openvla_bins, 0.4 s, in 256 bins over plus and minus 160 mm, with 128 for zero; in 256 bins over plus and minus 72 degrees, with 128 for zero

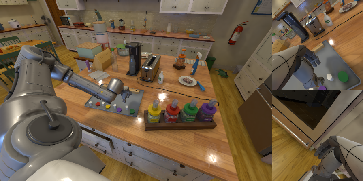R 220 1075 478, 0 76 65, -23 63 -74, 30, tips 15 28 134, 25 74 135, 6 74 135, -11 74 131. L -77 65 801, 0 77 64, -21 62 -75, 41, tips 14 -23 134, 25 -80 135, 7 -79 135, -11 -43 71. Base. Head 35 40. Camera 1602, 0 -76 -65

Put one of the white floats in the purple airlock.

128 128 128 128 128 128 73 128 128 128 128 128 128 128 128 128 128 128 128 128 136 135 128 128 128 81 129 124 128 127 132 128 128 132 128 128 128 128 128 128 128 128 128
